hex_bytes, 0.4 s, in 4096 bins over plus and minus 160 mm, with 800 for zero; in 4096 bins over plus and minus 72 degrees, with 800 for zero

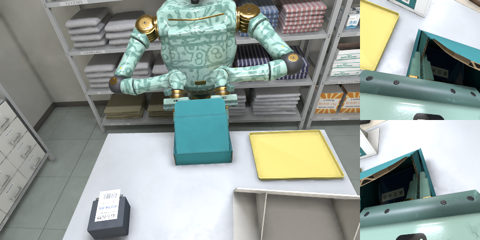R -92 702 749, -5 65 -76, -99 7 12, 2. L 112 704 741, -1 65 -76, -100 -6 -3, 2. Base. Camera 827, -8 66 74, 99 11 0

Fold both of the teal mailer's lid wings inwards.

7D98387FF812829775B747E27CC8067F382288DFFF800800800
